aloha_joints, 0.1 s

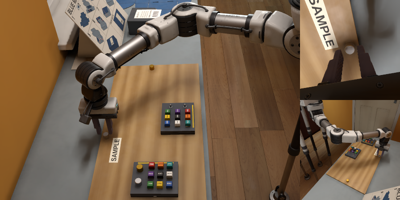R joints 32 86 -92 79 -94 87 -43, 833 74 47, 0 0 -100, 100 -1 0, 27. Torso joints 591. Base. Camera 570 855 885, 10 -73 -67, -99 -5 -9
[0.566, 1.495, -1.612, 1.376, -1.634, 1.520, -0.747, 0.24, 0.591, 0.000, 0.000, 0.000]

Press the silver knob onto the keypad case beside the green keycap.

[0.568, 1.491, -1.616, 1.379, -1.640, 1.513, -0.746, 0.24, 0.591, 0.000, 0.000, 0.000]
